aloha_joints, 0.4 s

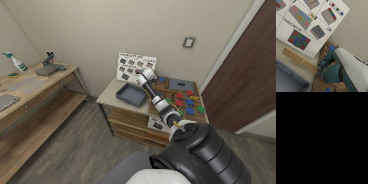R joints 27 34 78 -2 -81 54, 506 -574 115, 3 -7 -100, 45 -89 7, 0, tips 15 41 124, 24 55 125, 7 55 125, -10 42 56, -22 42 51. Torso joints 395. Base. Head -40 43. Camera 62 -58 661, 55 -46 -69, -64 -77 1
[0.467, 0.600, 1.357, -0.034, -1.419, 0.938, 0.00, 0.015, 0.041, 0.124, 0.024, 0.055, 0.125, 0.007, 0.055, 0.125, -0.010, 0.042, 0.056, -0.022, 0.042, 0.051, 0.395, 0.000, 0.000, 0.000, -0.690, 0.754]

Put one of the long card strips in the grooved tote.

[0.626, 0.338, 1.240, -0.326, -1.482, 0.987, 0.00, 0.017, 0.052, 0.120, 0.023, 0.049, 0.123, 0.006, 0.049, 0.122, -0.010, 0.043, 0.056, -0.021, 0.041, 0.052, 0.395, 0.000, 0.000, 0.001, -0.690, 0.754]
